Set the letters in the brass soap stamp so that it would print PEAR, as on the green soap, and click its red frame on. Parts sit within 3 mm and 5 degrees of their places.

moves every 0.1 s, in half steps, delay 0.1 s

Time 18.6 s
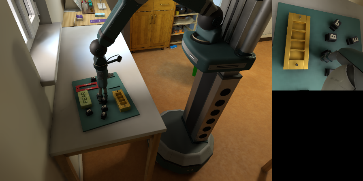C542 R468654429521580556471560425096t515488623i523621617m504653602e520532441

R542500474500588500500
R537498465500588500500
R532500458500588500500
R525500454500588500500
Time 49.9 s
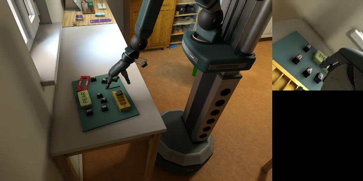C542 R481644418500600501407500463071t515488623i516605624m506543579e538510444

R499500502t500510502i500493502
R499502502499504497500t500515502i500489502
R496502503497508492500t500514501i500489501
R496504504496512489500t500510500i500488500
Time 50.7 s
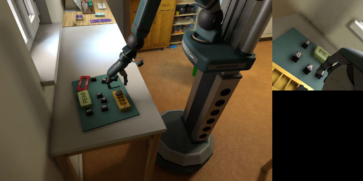C542 R480645419509600498404509473040t515509624i516585625m506543574e537511444

R495506506496514489500t500509500i500490500
R495506506497514487500t500504499i500494499
R496504504497514487500t500498500i500499500
R496504504497514487500t500502499i500496499
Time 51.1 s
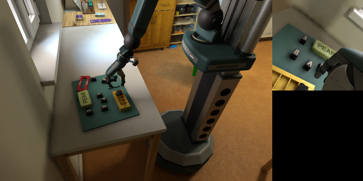C542 R479646420518598494403517483022t515521624i516573625m506543574e536512445

R496506504498514490500t501518496i502482496m500500498
R495506506498514490500t500501500i499500500m500501500
R495504506498514490500t501513498i501489498m500500499
R497504505500510491500t499493502i498509502m500500501
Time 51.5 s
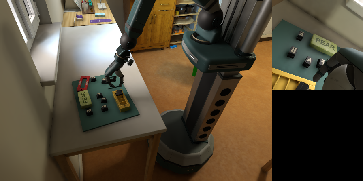C542 R479647421525596490403525493008t516529622i517562623m506543573e534513445

R498502504499506493500
R499500502499504497500m500500501
hold
hold
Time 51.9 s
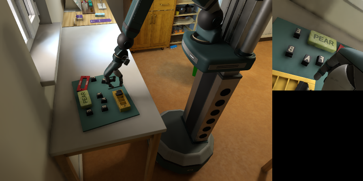C542 R478648421529595488404529498018t515524624i515570625m506543574e533514446

R503508499i500501500
R505516498
R506522496500498500500
R506524496
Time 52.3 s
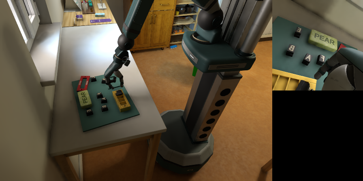C542 R479650421529595488404529498020t515523624i515571625m506544574e532515445

R506524496
R505520498
R505514498500498500500
R505512498
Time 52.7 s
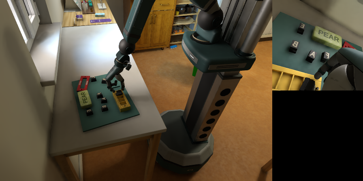C542 R480654421529595488404529498020t515523624i515571625m506544574e530518444

hold
hold
hold
Rt501506500i500496500
hold
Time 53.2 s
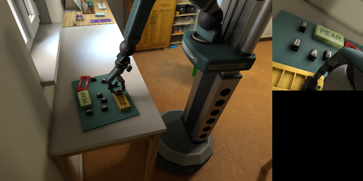C542 R481656420529595488404529497020t515523624i515571625m506544574e529519443

Ri500496500
Rt500505500i500496500
Rt500504500i500496500
Rt500504500i500496500
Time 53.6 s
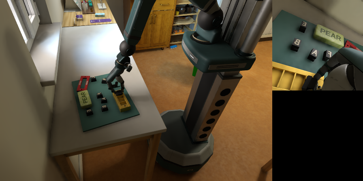C542 R481656420529595488404529497011t515529625i515567625m506543574e529519443

Rt500502499i500498499
Rt500505498i500495498m500500499
Rt500509497i501491497m500500497
Rt500510497
Rm500500497
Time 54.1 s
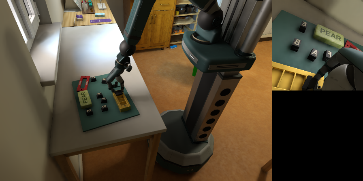C542 R481656420529595488404529497009t515530624i515565625m506544573e529519443

Rt501509498m500500497
Rm500500497
Rm500500497
hold
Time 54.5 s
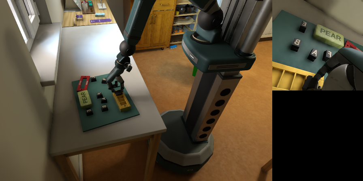C542 R481656420529595488404529497009t515531624i515565625m506544569e529519443

Rm500500497
R500494500
R500486500
R497478501501496503500m500500497
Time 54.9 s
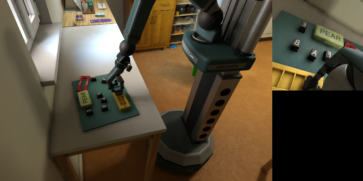C542 R481655420529595488404529497009t515531624i515565625m506544566e529519443

R495474502503490508500
R488474505505480513500
R479478510508470520500m500501499
R471486513512464526500
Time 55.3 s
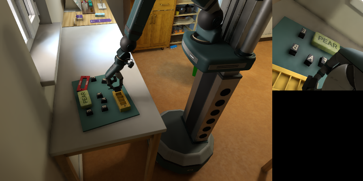C542 R478650421523597494403522487009t515531624i515565625m506544563e532515445

R468494515514462529500
R468500515516462530500
R468502515519462529500
R468504515521464530500
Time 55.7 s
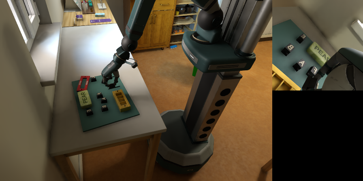C542 R471649425501600509408504461009t515531624i515565625m506545563e532515446

R468506515523466531500
R470510516524468532500
R470514516526468533500
R471518517527470531500
